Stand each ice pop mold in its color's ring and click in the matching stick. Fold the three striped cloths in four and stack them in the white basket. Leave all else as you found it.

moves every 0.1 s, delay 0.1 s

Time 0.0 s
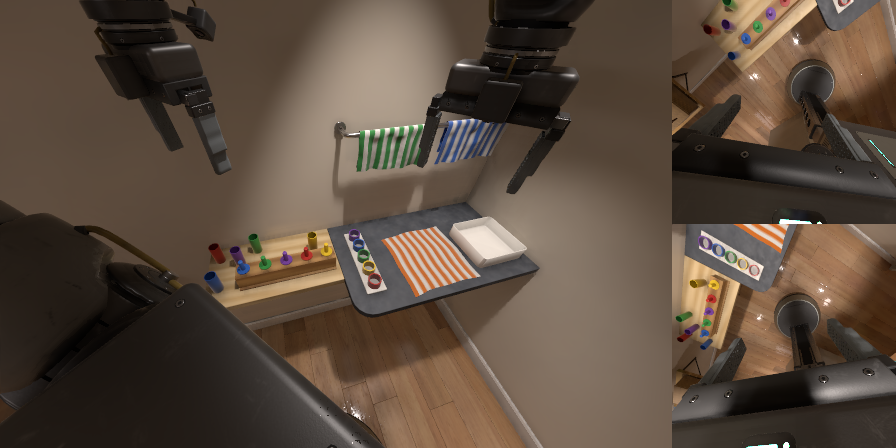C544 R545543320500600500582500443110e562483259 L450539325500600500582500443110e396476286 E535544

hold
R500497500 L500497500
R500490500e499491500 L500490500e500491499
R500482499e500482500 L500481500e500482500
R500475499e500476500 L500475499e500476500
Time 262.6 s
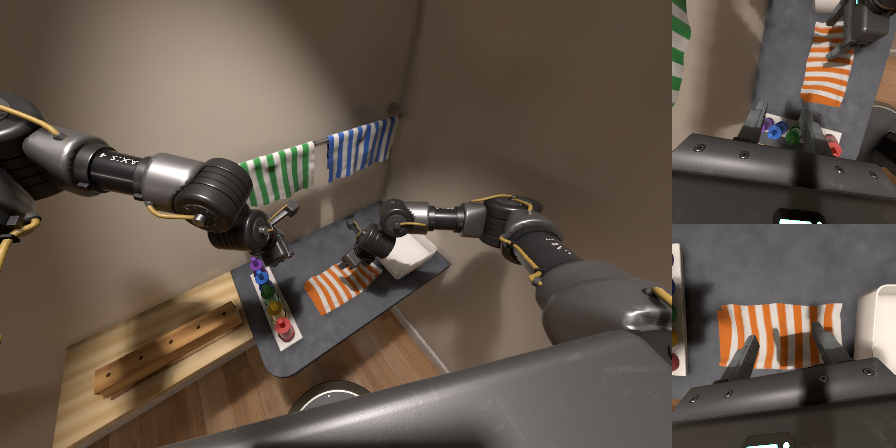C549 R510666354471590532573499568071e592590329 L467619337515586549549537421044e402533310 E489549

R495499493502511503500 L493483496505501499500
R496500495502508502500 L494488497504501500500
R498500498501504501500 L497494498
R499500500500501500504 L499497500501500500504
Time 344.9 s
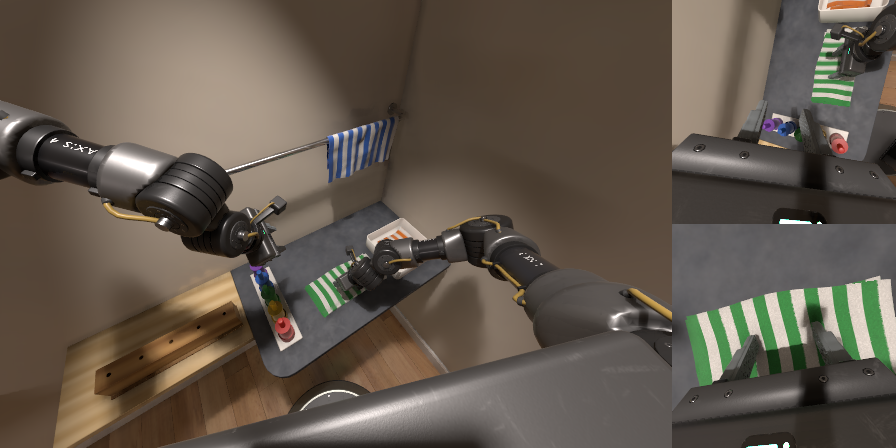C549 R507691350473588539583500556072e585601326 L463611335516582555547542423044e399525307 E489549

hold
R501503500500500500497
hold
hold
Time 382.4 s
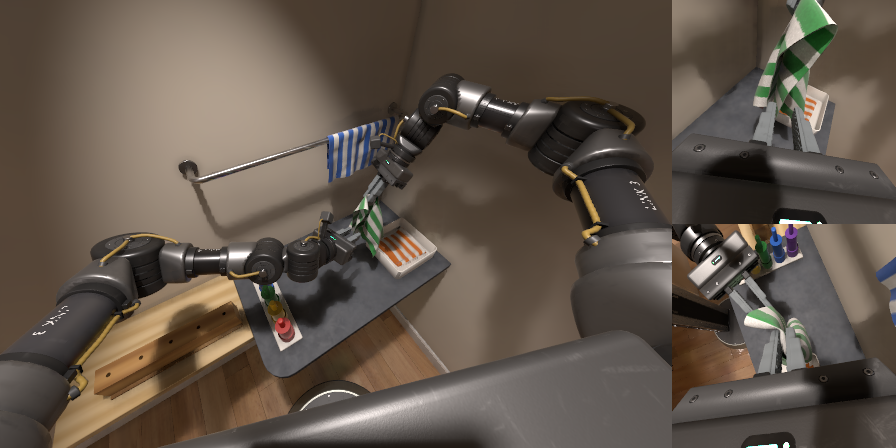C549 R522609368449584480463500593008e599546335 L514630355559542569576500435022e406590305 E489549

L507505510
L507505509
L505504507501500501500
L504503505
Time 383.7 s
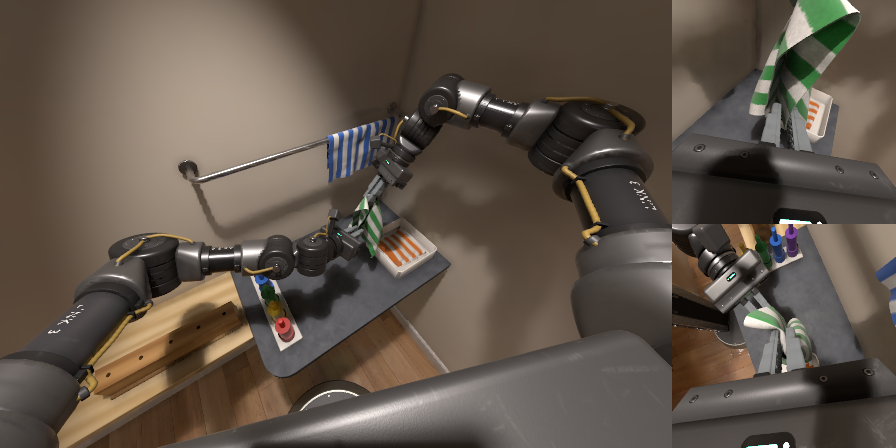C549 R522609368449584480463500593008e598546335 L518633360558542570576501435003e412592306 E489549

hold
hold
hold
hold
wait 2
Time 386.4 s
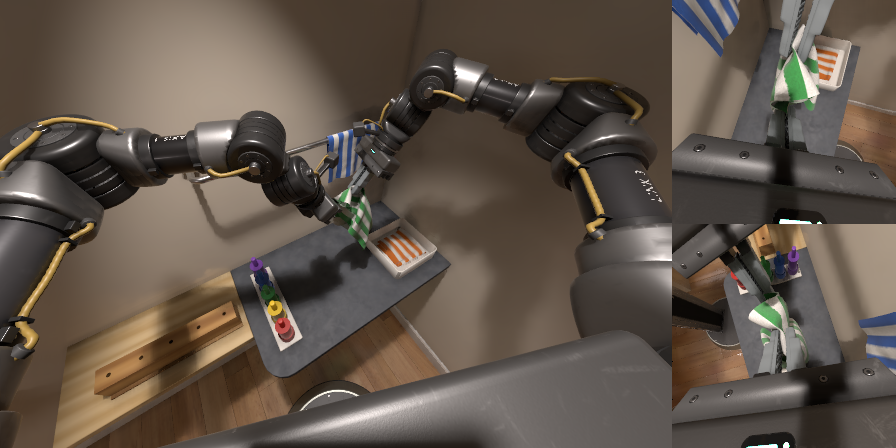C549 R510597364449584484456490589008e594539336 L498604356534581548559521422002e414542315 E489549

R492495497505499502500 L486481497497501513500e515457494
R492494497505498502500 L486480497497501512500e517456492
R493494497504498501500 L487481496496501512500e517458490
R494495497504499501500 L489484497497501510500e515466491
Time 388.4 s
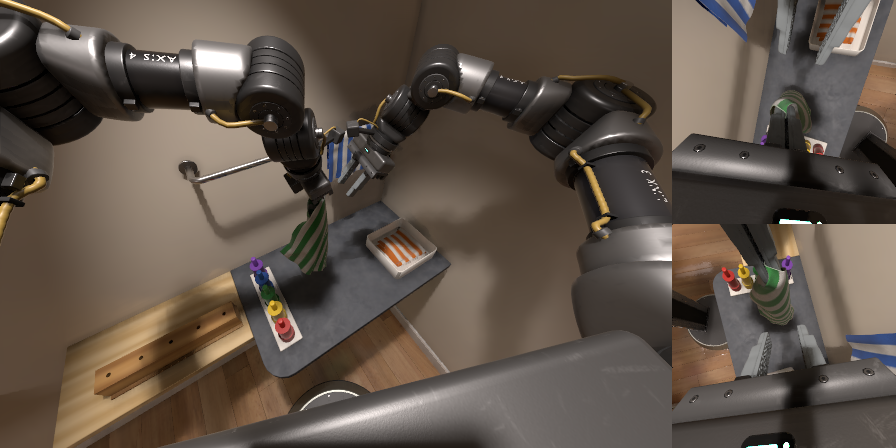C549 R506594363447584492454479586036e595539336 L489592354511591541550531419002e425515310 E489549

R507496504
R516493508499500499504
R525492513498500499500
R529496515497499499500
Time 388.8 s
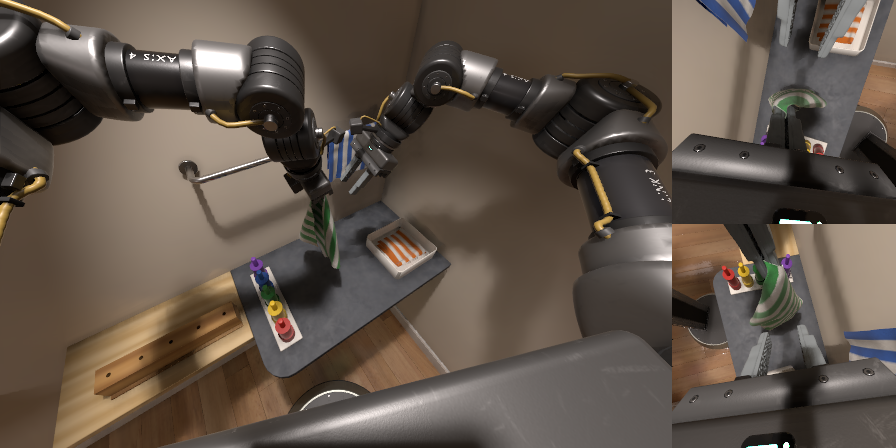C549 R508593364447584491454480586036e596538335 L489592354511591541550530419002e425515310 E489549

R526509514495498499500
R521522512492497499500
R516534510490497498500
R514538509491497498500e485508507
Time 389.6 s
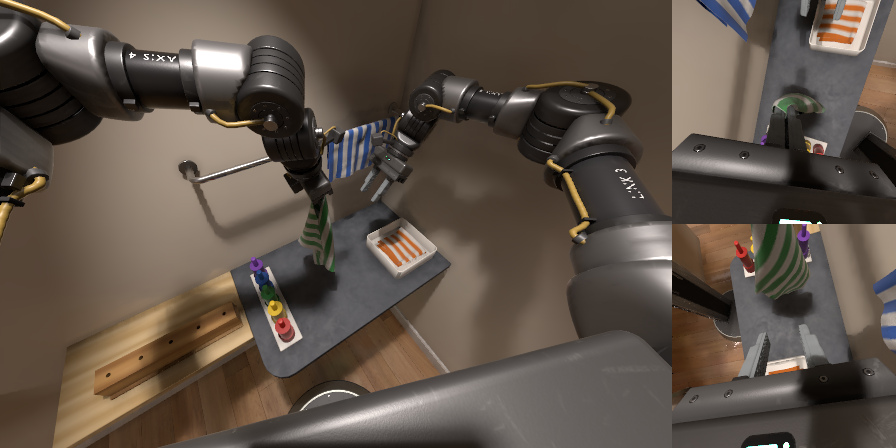C549 R524611372450582471448498585040e590542338 L489591354511591541550531419002e425515310 E489549

R496542500496500505500
R495542499497500506500
R493543497497500506500
R493541497497500506500
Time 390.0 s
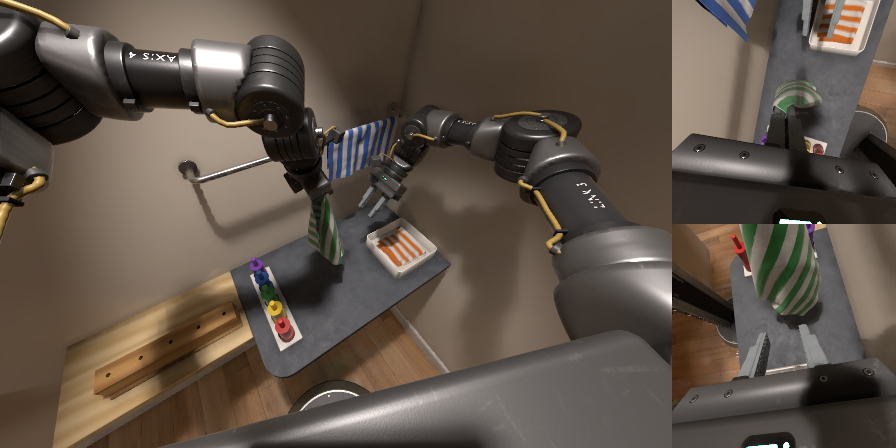C549 R523628372445576466447500585040e586553340 L489591354511591541550531419002e425515310 E489549

R494533498497501505500
R496523499
R498512500
R499505500500500501500
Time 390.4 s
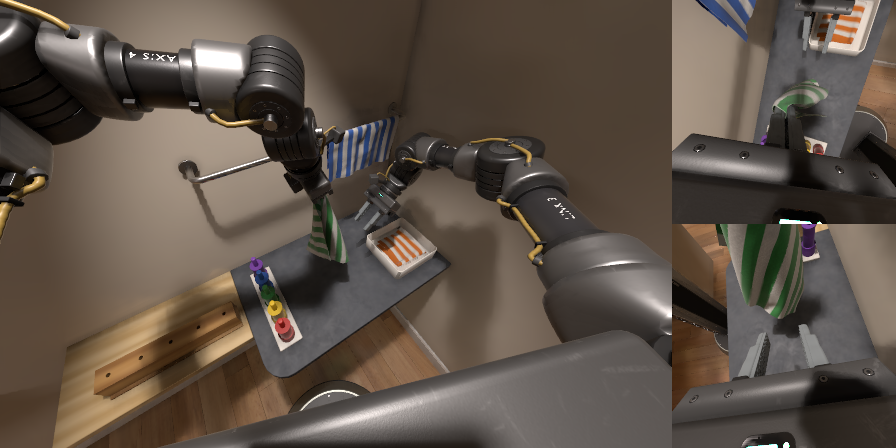C549 R521641372440571463448500585040e581564340 L489591354511591541550531419002e425515310 E489549

hold
R500500499500500500500
hold
R500499500
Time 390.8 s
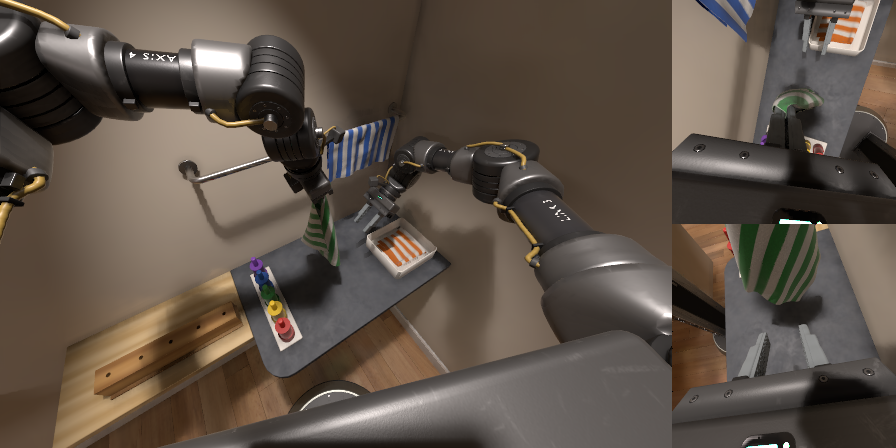C549 R520643372440571463448500585040e580565340 L489591354511591541550531419002e425515310 E489549

hold
hold
R500499500
hold
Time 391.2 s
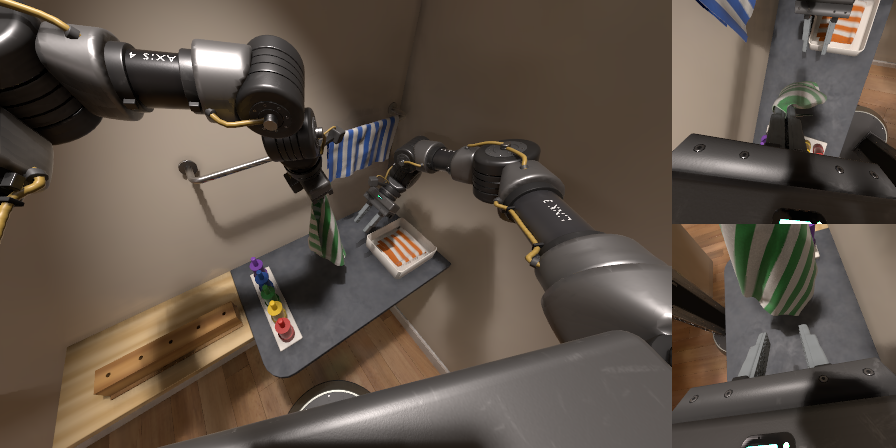C549 R520643372440571463448500585040e581565340 L489591354511591541550531419002e425515310 E489549

hold
hold
hold
hold
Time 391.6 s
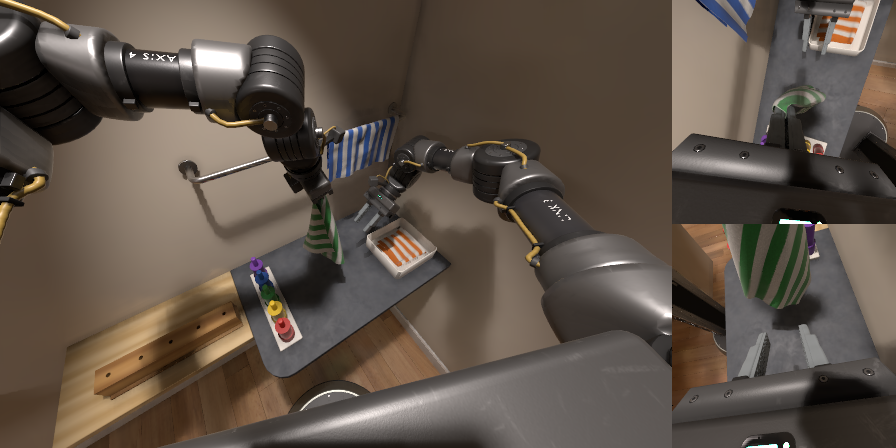C549 R520642372440571463448500585040e580565340 L489591354511591541550531419002e425515310 E489549

hold
hold
hold
hold
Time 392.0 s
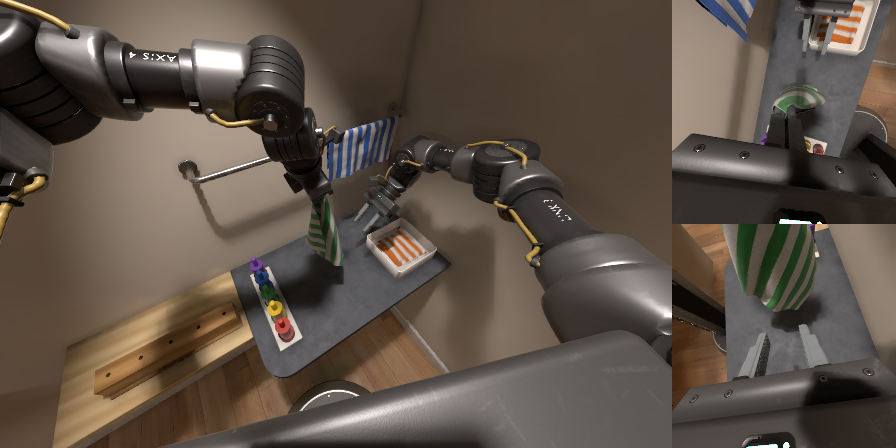C549 R520642372440571463448500585040e580565340 L489591354511591541550531419002e425515310 E489549

hold
hold
hold
hold
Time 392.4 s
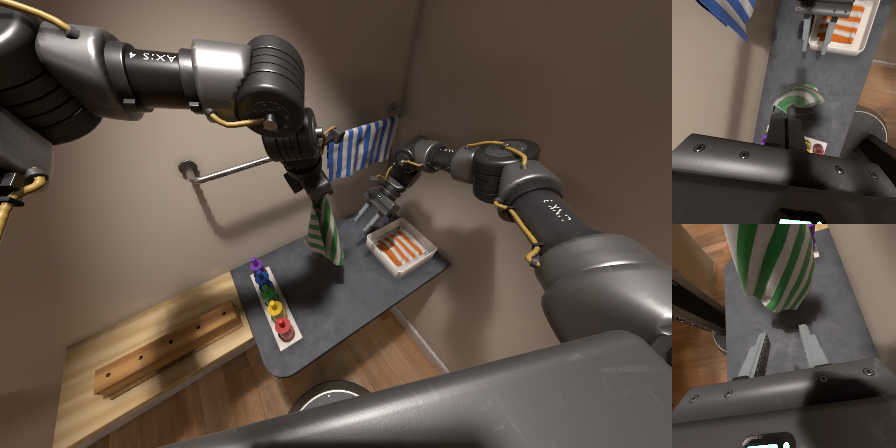C549 R520642372440571463448500585040e580565340 L489591354511591541550531419002e425515310 E489549

hold
hold
hold
hold
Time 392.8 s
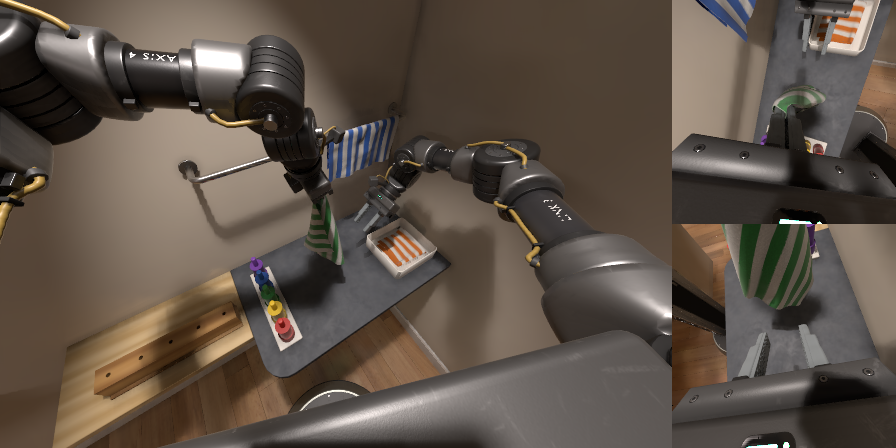C549 R520642372440571463448500585040e580565340 L489591354511591541550531419002e425515310 E489549

hold
hold
hold
hold
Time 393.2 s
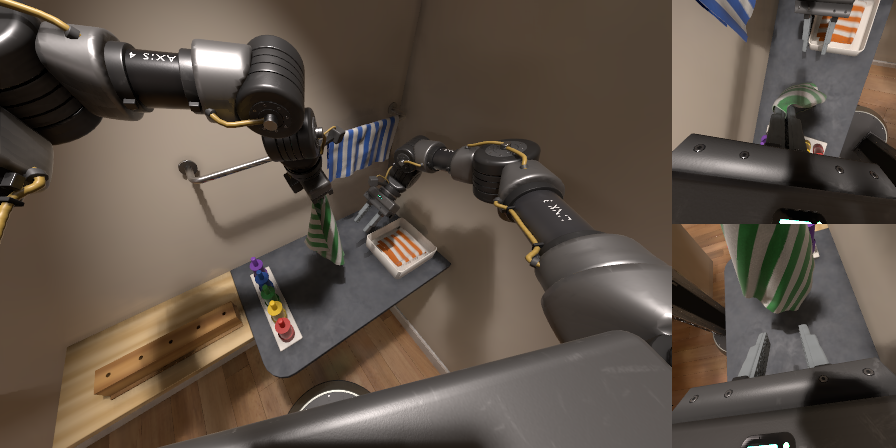C549 R520642372440571463448500585040e580565340 L489591354511591541550531419002e425515310 E489549

hold
hold
hold
hold
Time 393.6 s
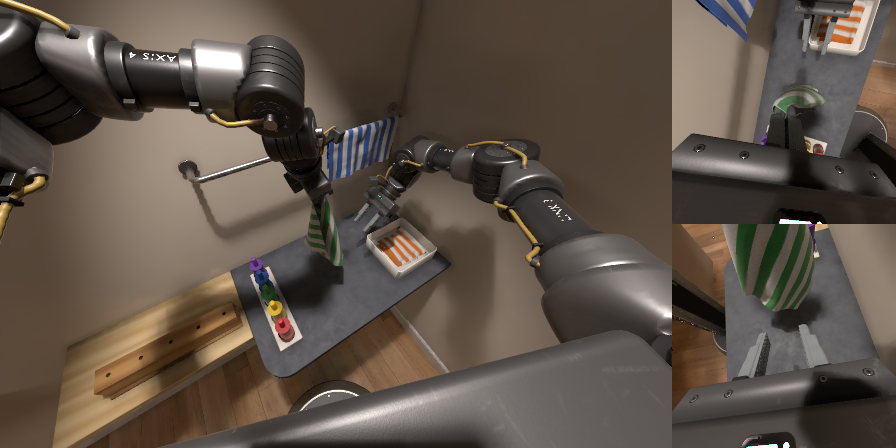C549 R520642372440571463448500585040e580565340 L489591354511591541550531419002e425515310 E489549

hold
hold
hold
hold
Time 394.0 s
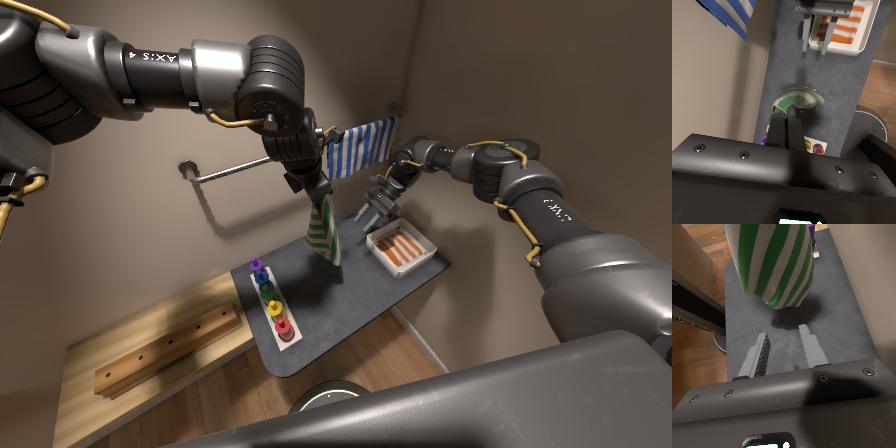C549 R520642372440571463448500585040e580565340 L489591354511591541550531419002e425515310 E489549

hold
hold
hold
hold
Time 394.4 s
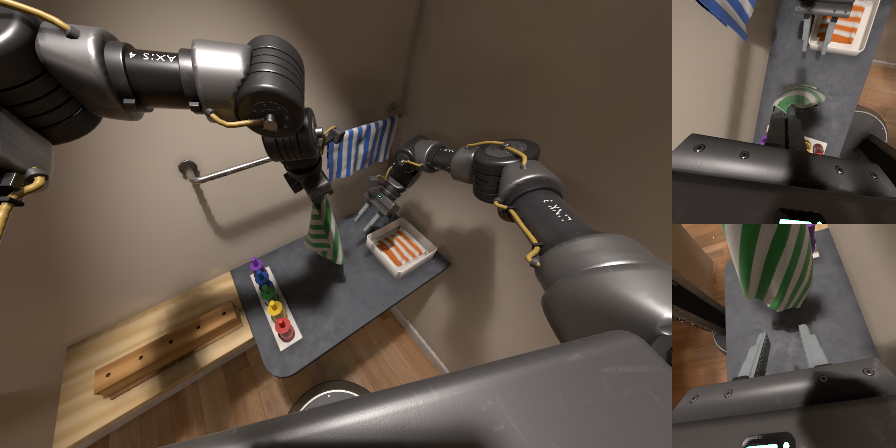C549 R520642372440571463448500585040e580565340 L489591354511591541550531419002e425515310 E489549

hold
hold
hold
hold
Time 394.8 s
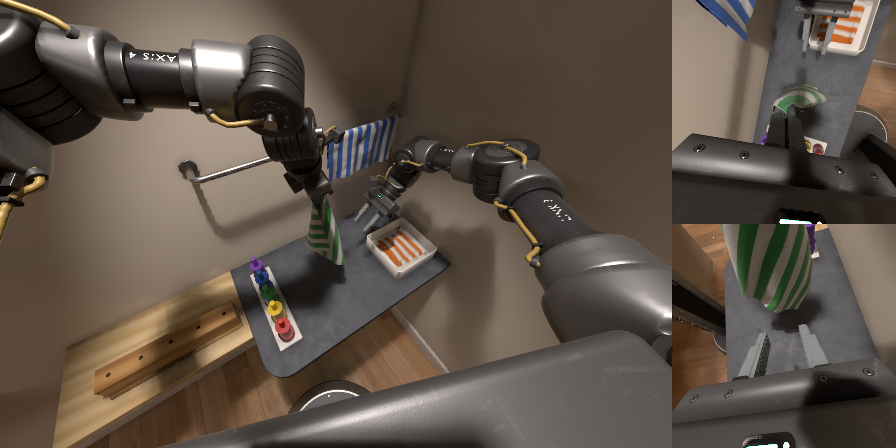C549 R520642372440571463448500585040e580565340 L489591354511591541550531419002e425515310 E489549

hold
hold
hold
hold
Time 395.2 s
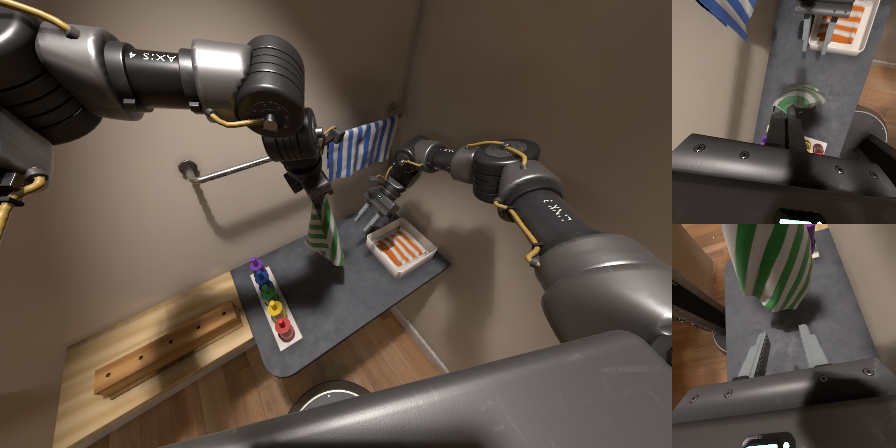C549 R520642372440571463448500585040e580565340 L489591354511591541550531419002e425515310 E489549

hold
hold
hold
hold
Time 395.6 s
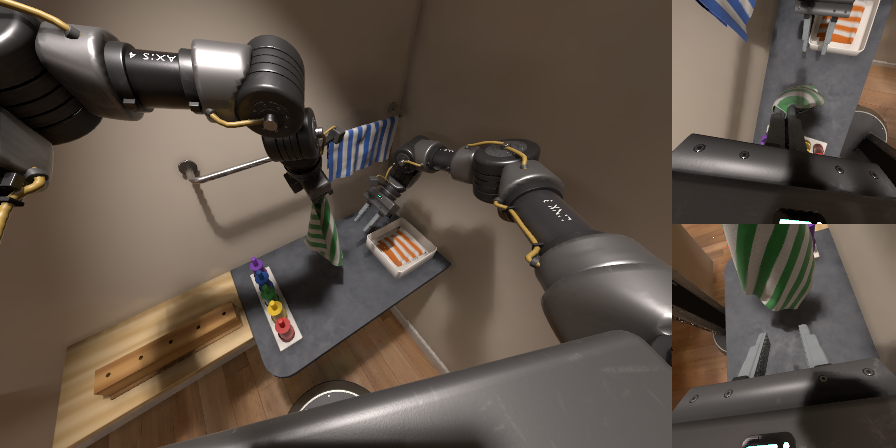C549 R520642372440571463448500585040e580565340 L489591354511591541550531419002e425515310 E489549

hold
hold
hold
hold
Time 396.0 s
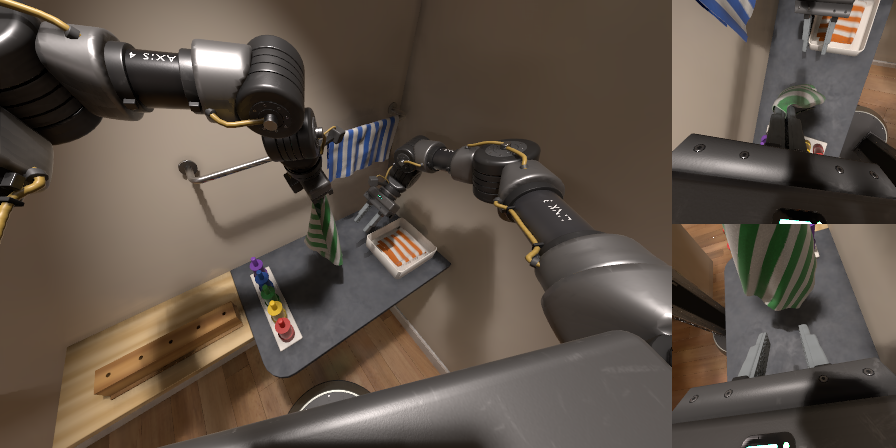C549 R520642372440571463448500585040e580565340 L489591354511591541550531419002e425515310 E489549

hold
hold
hold
hold
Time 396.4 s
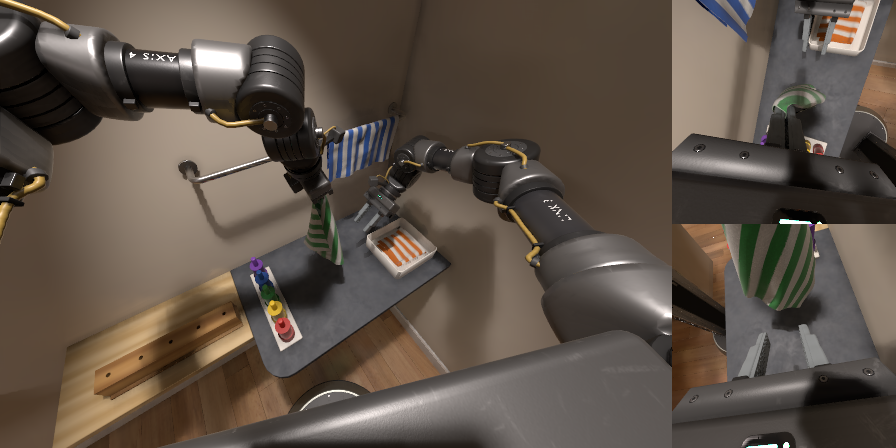C549 R520642372440571463448500585040e580565340 L489591354511591541550531419002e425515310 E489549

hold
hold
hold
hold
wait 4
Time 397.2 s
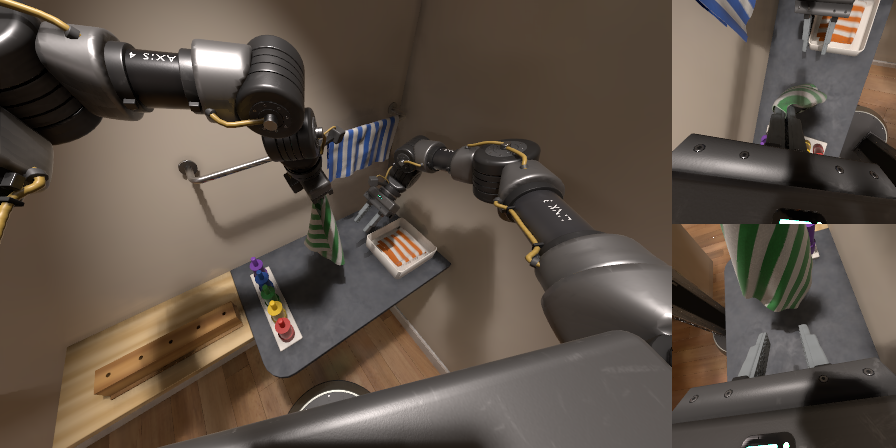C549 R520642372440571463448500585040e580565340 L489591354511591541550531419002e425515310 E489549

hold
hold
hold
hold
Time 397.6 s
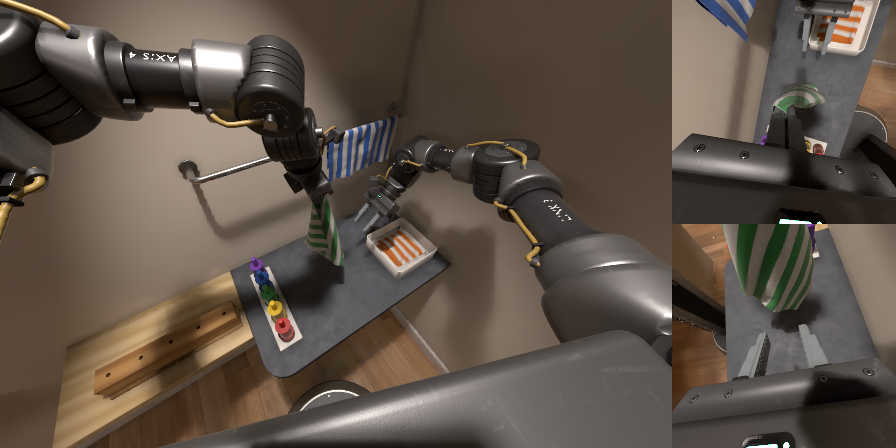C549 R520642372440571463448500585040e580565340 L489591354511591541550531419002e425515310 E489549

hold
hold
hold
hold
L499500500501503502500
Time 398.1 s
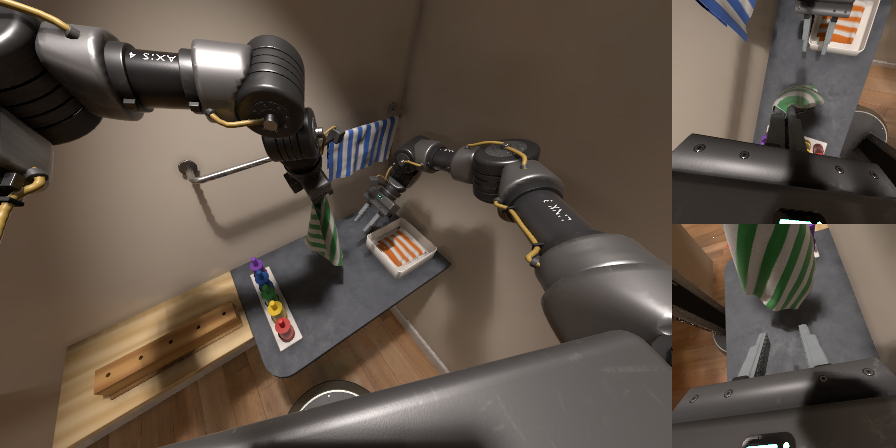C549 R520642372440571463448500585040e580565340 L489591354511591541550531419002e425515310 E489549

L498500500502507505500
L498500500504511507500
L498499500505513509500
L497499500506514510500
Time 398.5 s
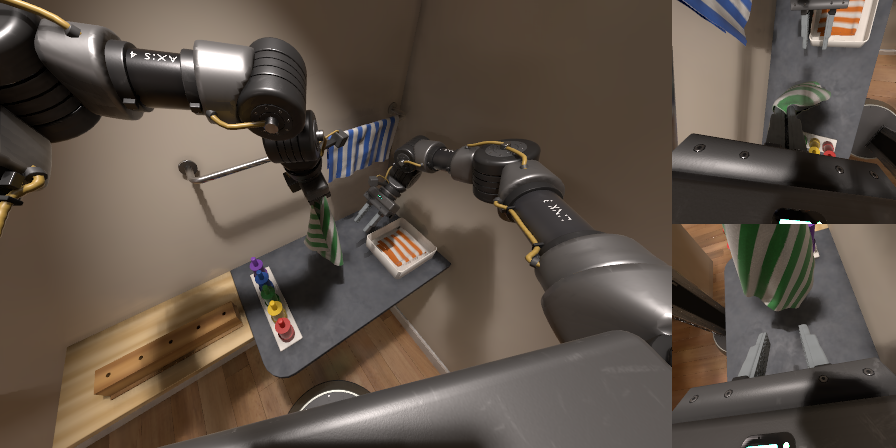C549 R520642372440571463448500585040e580565340 L488592354509590543539537416002e425514310 E489549

L497499500505514510500
L497500501505513510500
L497500501505514510500
L497500501506514510500
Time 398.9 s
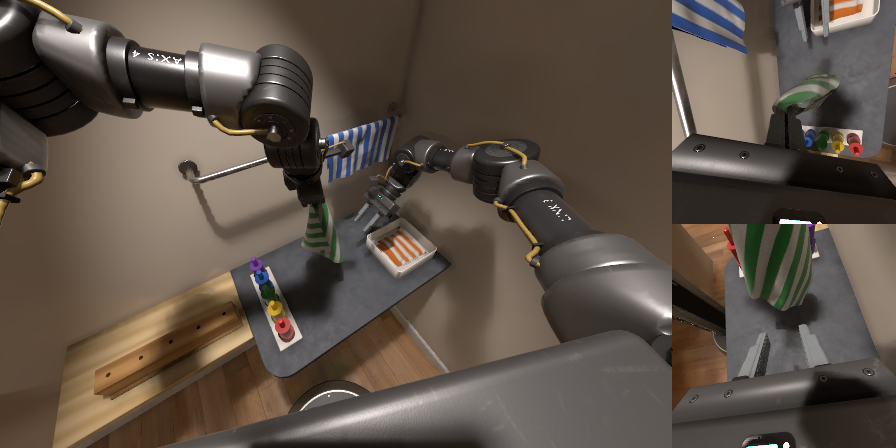C549 R520642372440571463448500585040e580565340 L487591354505587548517547413002e427512309 E489549

L497499500506514510500
L497500500505514510500
L498499500505514510500
L498500501505514510500
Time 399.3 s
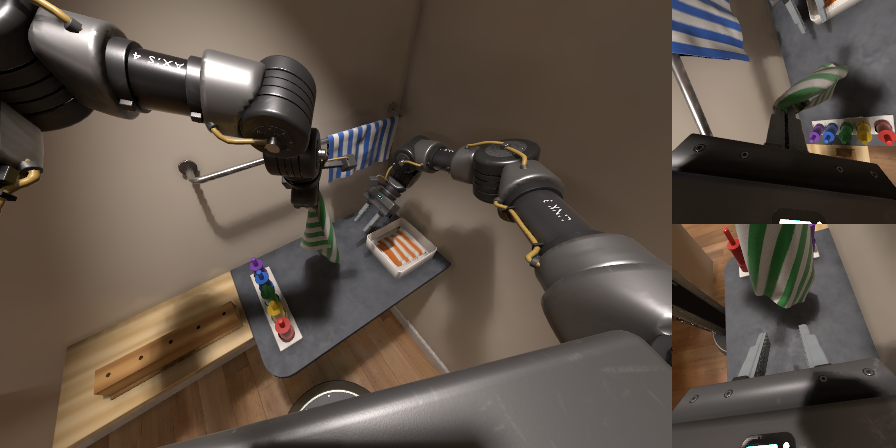C549 R520642372440571463448500585040e580565340 L486591354504584554493554416002e428511308 E489549

L497500501505514511500e504493497
L497499502505513512500
L497498502505513512500
L497498501505512512500
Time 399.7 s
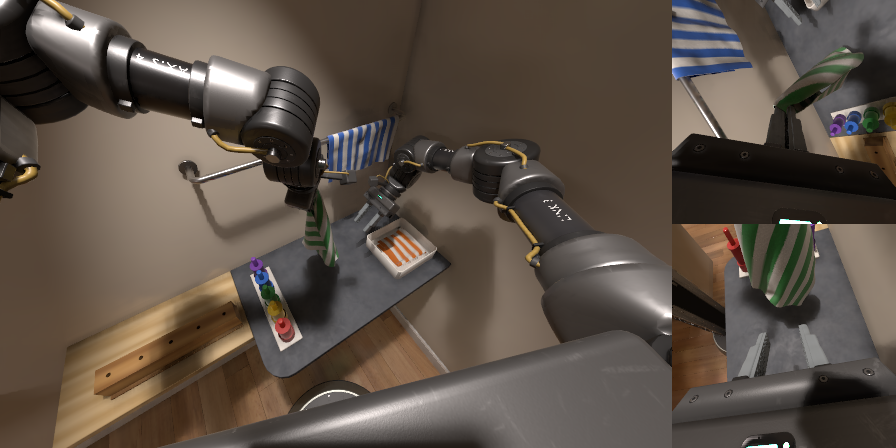C549 R520643372440571463448500585040e581565340 L485591355501581559470557423002e430508307 E489549

L497499502505513512500
L497499502505512512500
L496499502505512512500
L497498502505512513500
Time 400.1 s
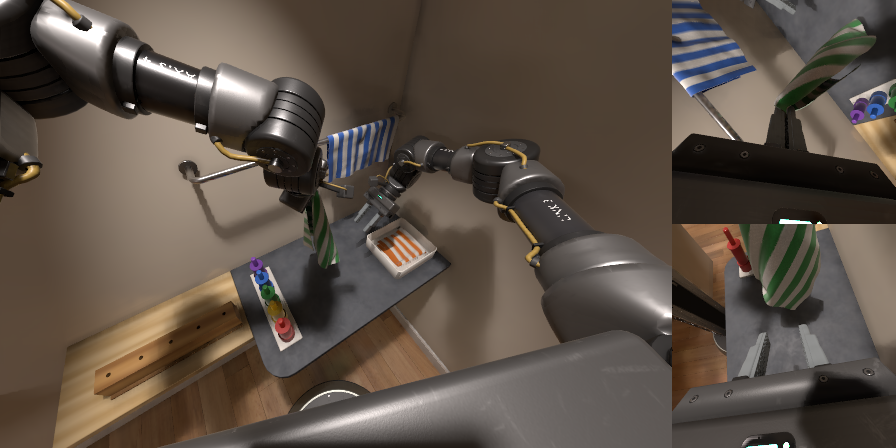C549 R520643372440571463448500585040e580565340 L484591356499577564448555434002e432507307 E489549

L497498502505513513500
L497498502504512512500
L497499502504512512500
L497499502504511513500
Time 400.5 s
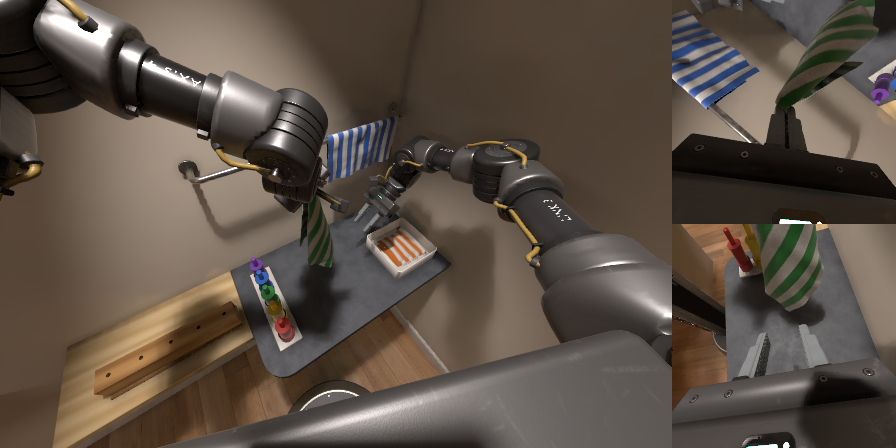C549 R520643372440571463448500585040e580565340 L483590357498572569429548448002e434506306 E489549

L497500502505511515500
L497499502505510515500e514495497
L497500502504510515500
L497500502504510514500
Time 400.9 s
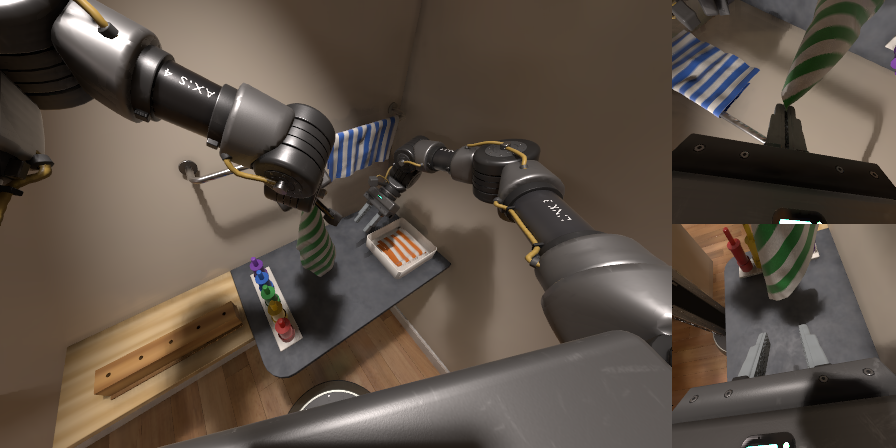C549 R520643372440571463448500585040e580565340 L481590358495567574414535462002e438505305 E489549

L497500502504510514500
L497500502505509514500
L497500502505509515500
L498500502504510515500
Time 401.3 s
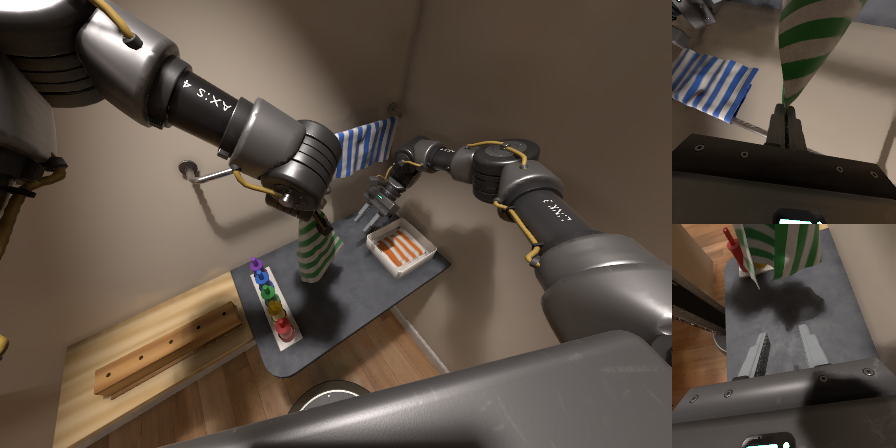C549 R520643372440571463448500585040e581565340 L480590359492561579405519476002e443504305 E489549

L498499502504510514500
L498499501503508511500
L498500501503505508500
L499500500501502505500
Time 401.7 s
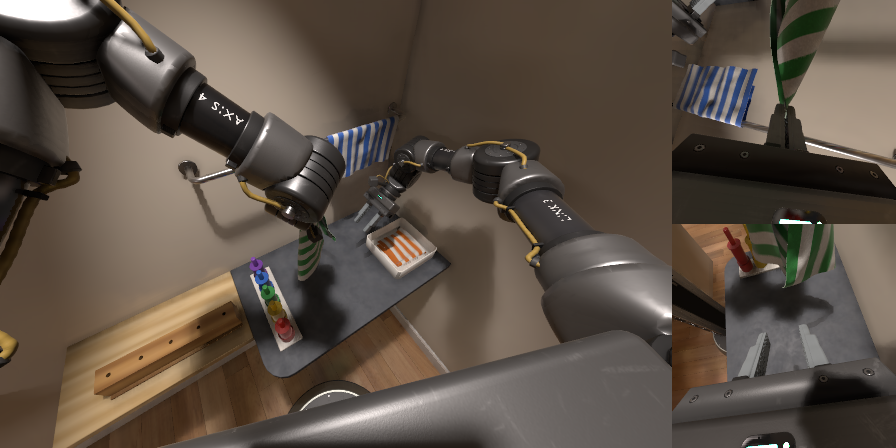C549 R520643372440571463448500585040e580565340 L479590359492555583401503489002e447504304 E489549

hold
L500499500
hold
hold
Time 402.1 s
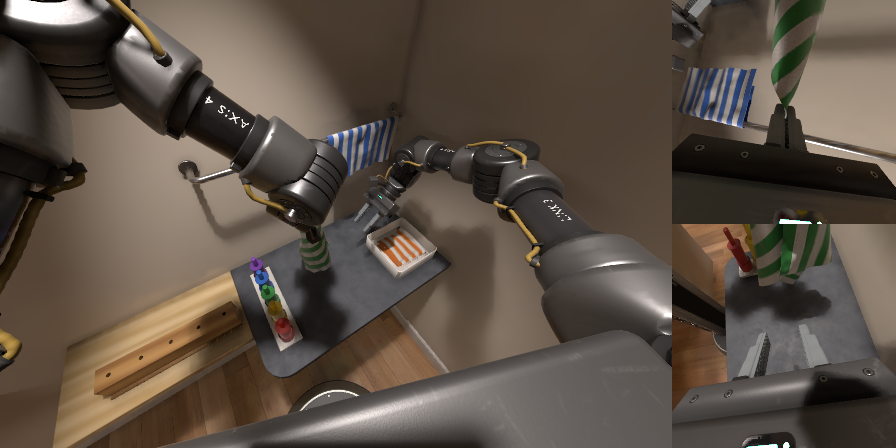C549 R520643372440571463448500585040e580565340 L479590360491555583401500490002e448505304 E489549

hold
hold
L500500499500501500500
hold
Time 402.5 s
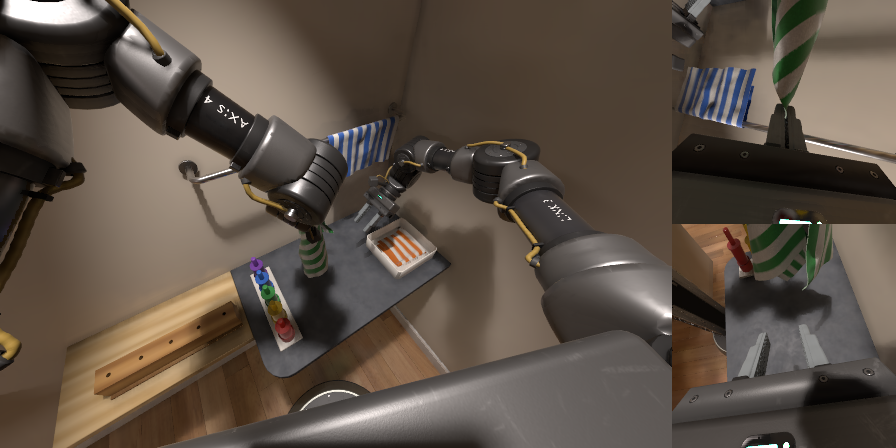C549 R520643372440571463448500585040e580565340 L479590360491555583401500490002e448505304 E489549

hold
hold
hold
hold
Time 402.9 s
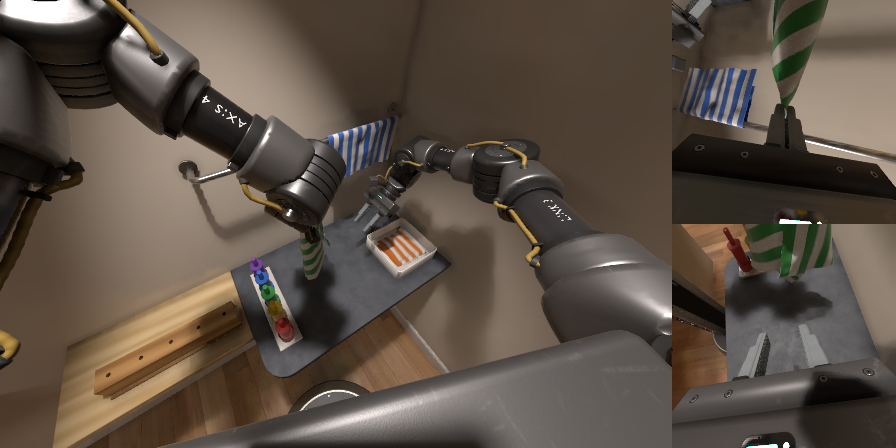C549 R520643372440571463448500585040e580565340 L479590359492555583400500490002e448504304 E489549

hold
hold
hold
hold
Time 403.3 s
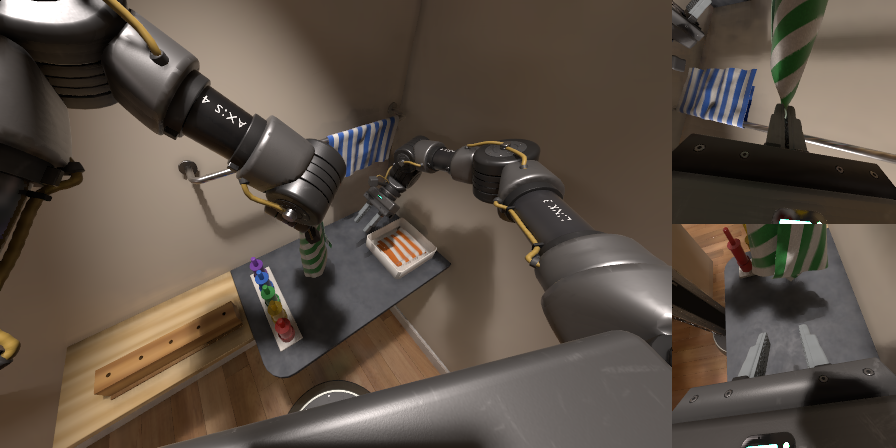C549 R520643372440571463448500585040e580565340 L479590360492555583400500490002e447504304 E489549

hold
hold
hold
hold
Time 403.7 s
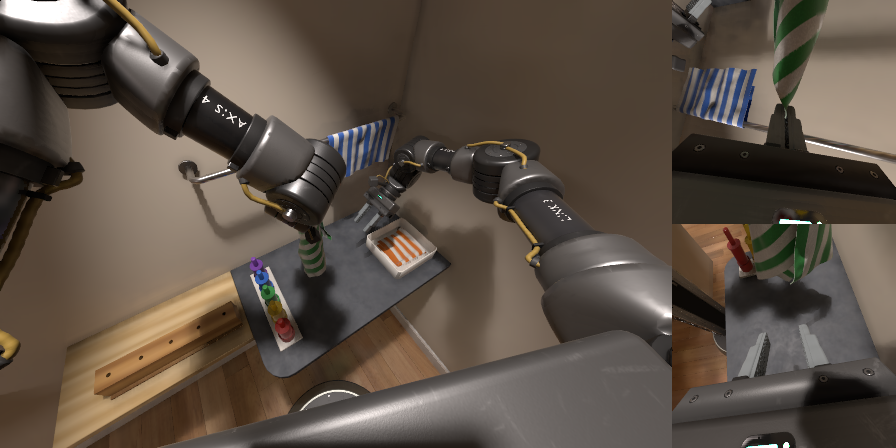C549 R520643372440571463448500585040e580565340 L479590360492555583400500490002e447504304 E489549

hold
hold
hold
hold
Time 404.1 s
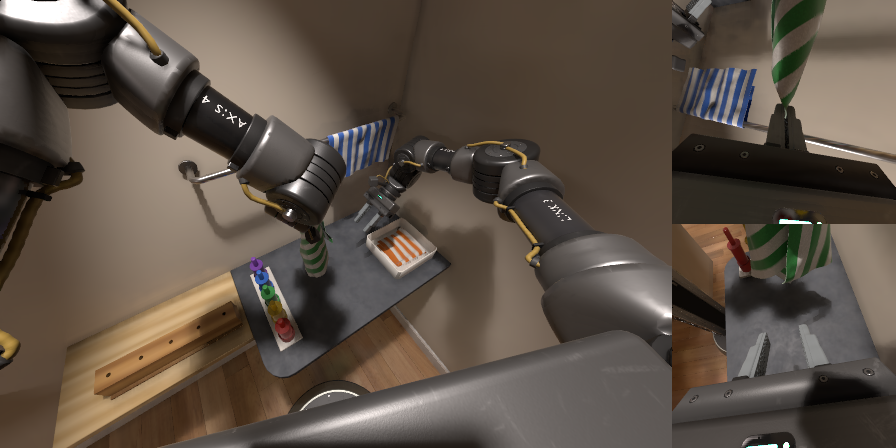C549 R520643372440571463448500585040e580565340 L479590360492555583400500490002e447504304 E489549

hold
hold
hold
hold
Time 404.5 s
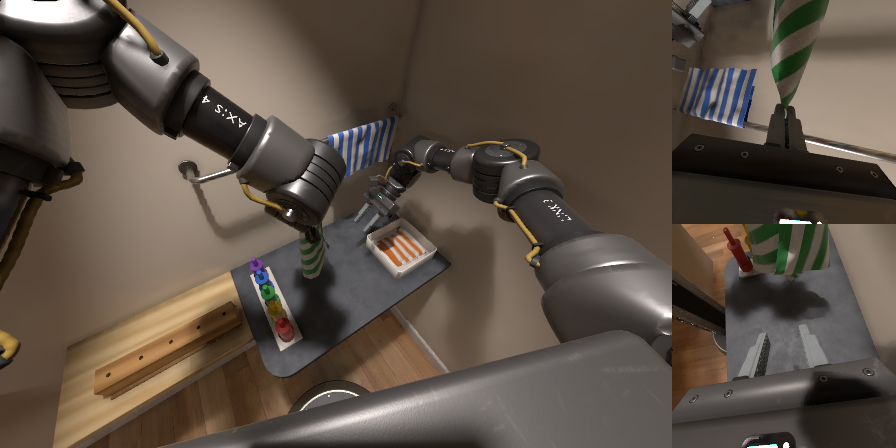C549 R520643372440571463448500585040e580565340 L479590360492555583400500490002e447504304 E489549

hold
hold
hold
hold
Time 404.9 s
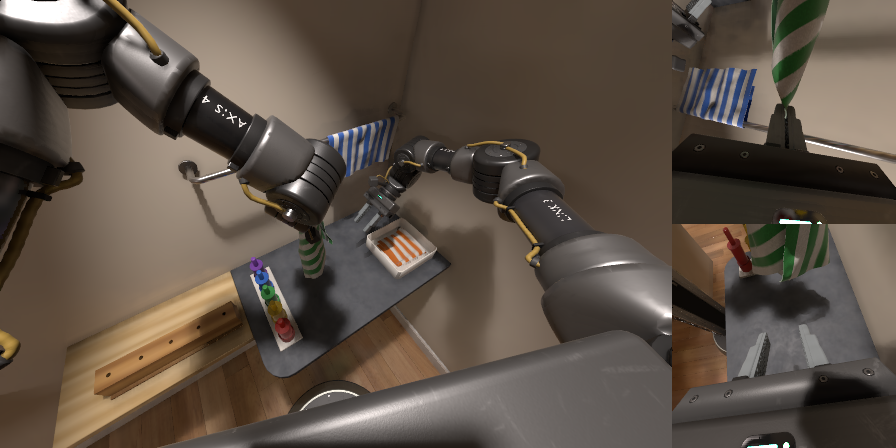C549 R520643372440571463448500585040e580565340 L479590360492555583400500490002e447504304 E489549

hold
hold
hold
hold
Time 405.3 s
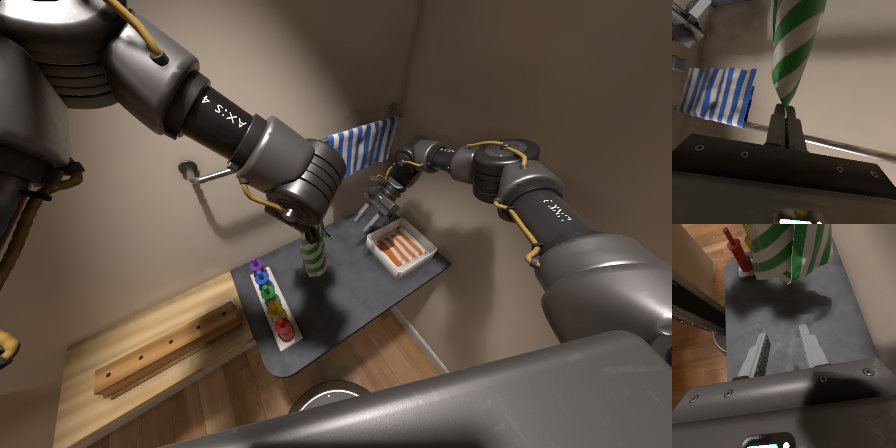C549 R520643372440571463448500585040e580565340 L479590360492555583400500490002e447504304 E489549

hold
hold
hold
hold
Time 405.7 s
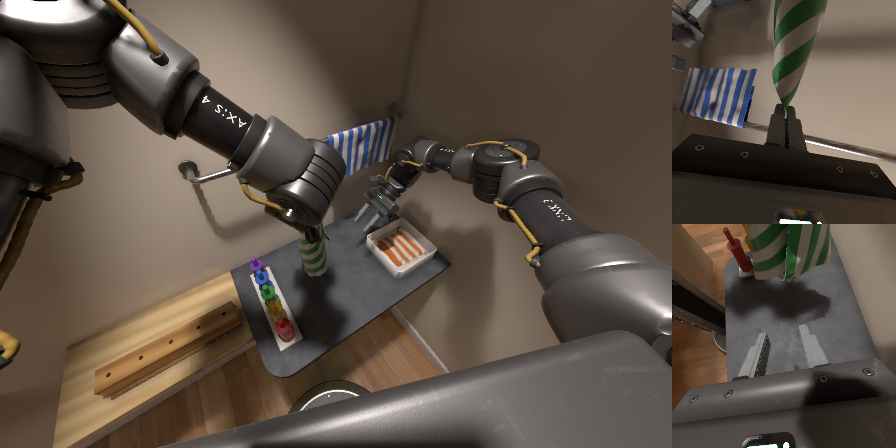C549 R520643372440571463448500585040e580565340 L479590360492555583400500490002e447504304 E489549

hold
hold
hold
hold
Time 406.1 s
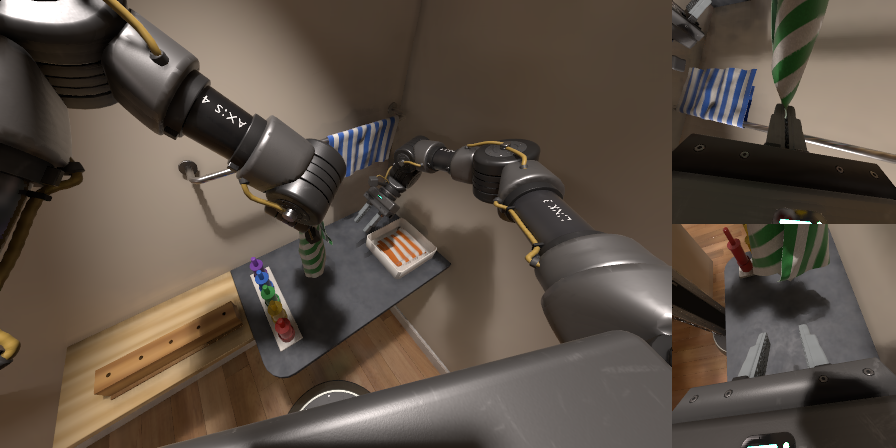C549 R520643372440571463448500585040e580565340 L479590360492555583400500490002e447504304 E489549

hold
hold
hold
hold
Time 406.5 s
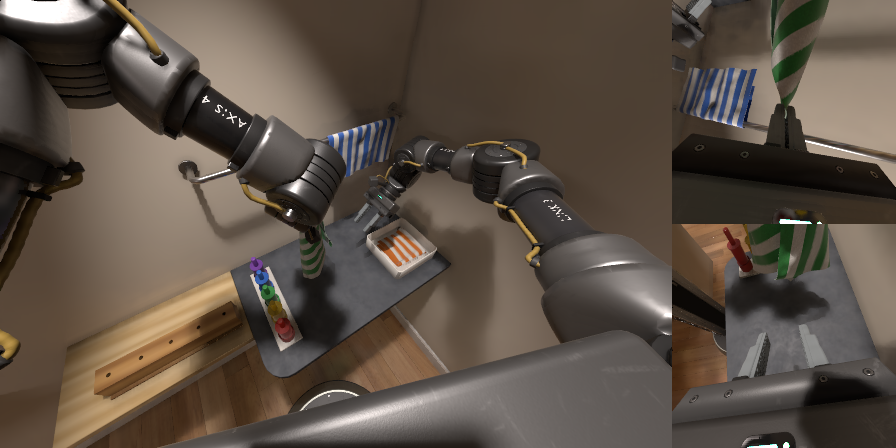C549 R520643372440571463448500585040e580565340 L479590360492555583400500490002e447504304 E489549

hold
hold
hold
hold
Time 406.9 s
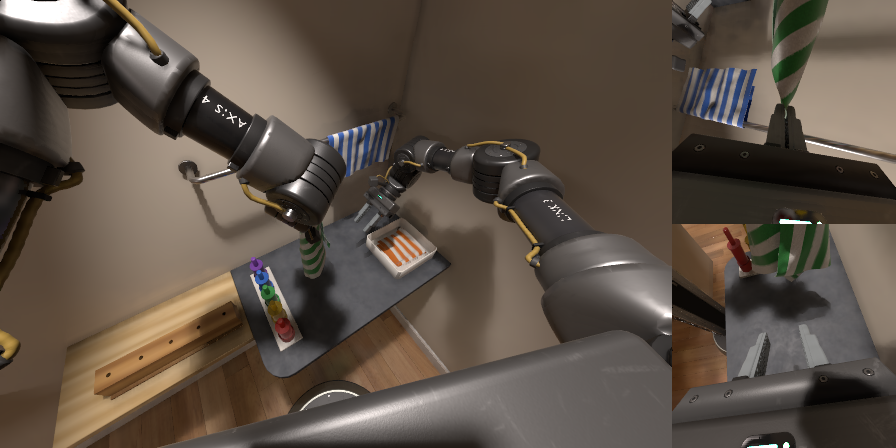C549 R520643372440571463448500585040e580565340 L479590360492555583400500490002e447504304 E489549

hold
hold
hold
hold
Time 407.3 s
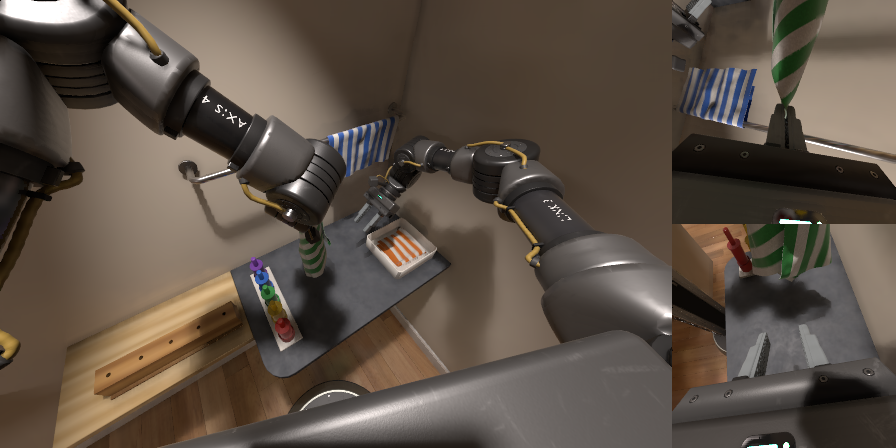C549 R520643372440571463448500585040e580565340 L479590360492555583400500490002e447504304 E489549

hold
hold
hold
hold
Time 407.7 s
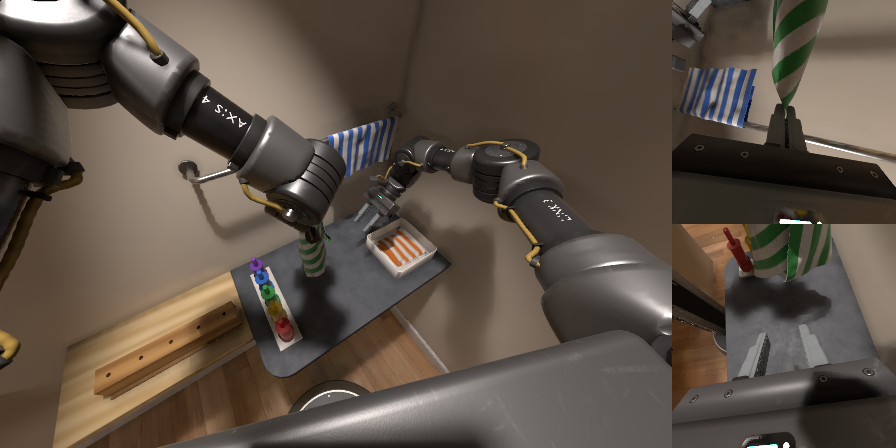C549 R520643372440571463448500585040e580565340 L479590360492555583400500490002e447504304 E489549

hold
hold
hold
hold
